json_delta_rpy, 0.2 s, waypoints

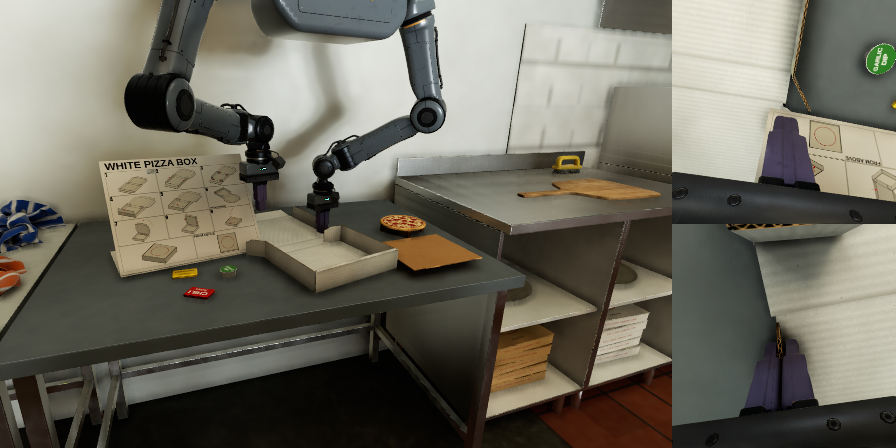R 247 -131 16, 0 1 -100, -12 99 1, 6. L 158 113 148, 0 0 -100, -8 100 0, 0. Base. Camera -891 493 461, 82 -49 -31, -50 -86 2

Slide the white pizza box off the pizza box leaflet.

{"right": {"position": {"x": -1.2, "y": -2.5, "z": -4.9}, "rotation": {"roll": -0.4, "pitch": 0.3, "yaw": -0.2}, "grip": 0.00}, "left": {"position": {"x": 1.4, "y": -1.0, "z": -3.0}, "rotation": {"roll": 0.7, "pitch": -0.1, "yaw": 0.2}}, "base": {"forward": 0.3, "left": 0.1, "turn_left": 0.0}}
